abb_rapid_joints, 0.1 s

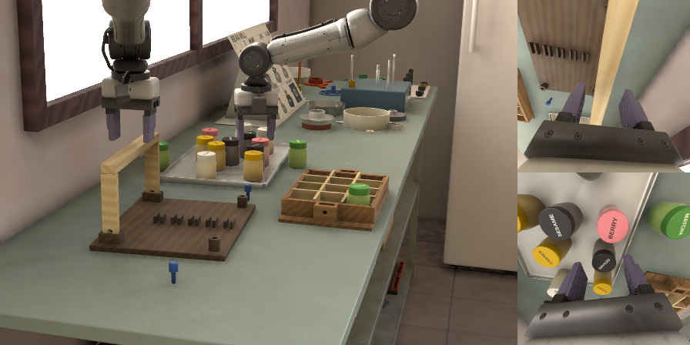R joints -23 4 -19 95 -4 -72 69, 205 -143 93, 0 0 -100, -75 -66 0, 59. L joints -13 54 -45 114 26 -65 -18, 198 310 179, 0 0 -100, 93 36 0, 55. Torso joints 672. Base. Camera -806 1523 539, 50 -83 -27, -85 -52 2
T_ROB_R: MoveAbsJ [-22.7,3.8,-18.8,95.1,-3.7,-72.4,68.8], vmax, fine, tool0;
T_ROB_R: g_MoveTo 59.2;
T_ROB_L: MoveAbsJ [-12.9,53.7,-44.7,114.2,25.9,-65.5,-17.7], vmax, fine, tool0;
T_ROB_L: g_MoveTo 54.8;
Set_torso [672.3];
Set_base [0.0,0.0,0.0];

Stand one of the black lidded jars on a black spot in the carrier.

T_ROB_R: MoveAbsJ [-22.3,3.7,-18.8,93.5,-3.7,-71.2,68.8], vmax, fine, tool0;
